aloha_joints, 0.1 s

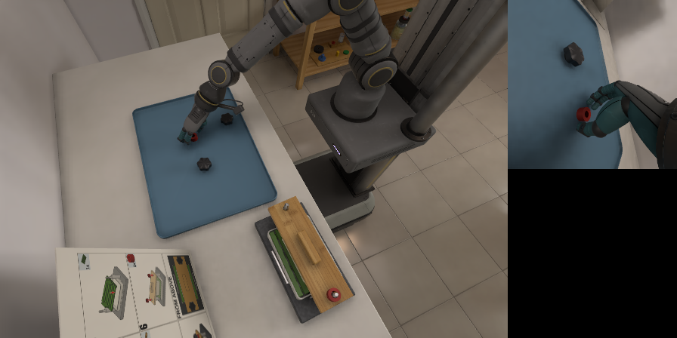R joints 11 27 1 104 46 13 -87, 575 -65 23, 15 -29 -95, 88 47 0, 36, tips 12 15 104, 20 63 105, 5 63 105. Torso joints 505. Base. Camera 598 447 674, -19 -45 -87, -92 38 1
[0.194, 0.471, 0.016, 1.814, 0.801, 0.235, -1.515, 0.44, 0.012, 0.015, 0.104, 0.020, 0.063, 0.105, 0.005, 0.063, 0.105, 0.505, 0.000, 0.000, 0.000]

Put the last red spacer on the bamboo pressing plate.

[0.213, 0.481, 0.037, 1.813, 0.813, 0.223, -1.535, 0.18, 0.012, 0.026, 0.104, 0.020, 0.053, 0.105, 0.005, 0.053, 0.105, 0.505, 0.000, 0.000, 0.000]
